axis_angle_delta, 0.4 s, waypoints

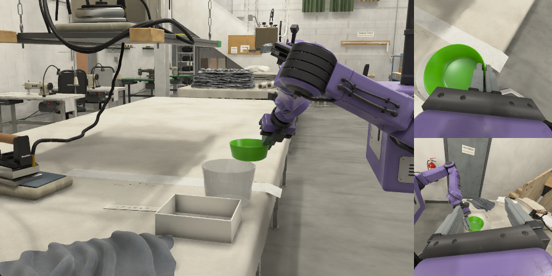R 427 -279 460, 29 96 -7, 90 -24 37, 94. L 435 -102 184, 38 -59 -71, -90 -40 -15, 8. Camera 311 1182 461, 23 -95 -20, -97 -24 0

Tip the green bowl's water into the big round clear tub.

left position: 0.1 -0.1 0.4; rotation: -0.34 0.93 0.13 2.1; gripper: 0.0
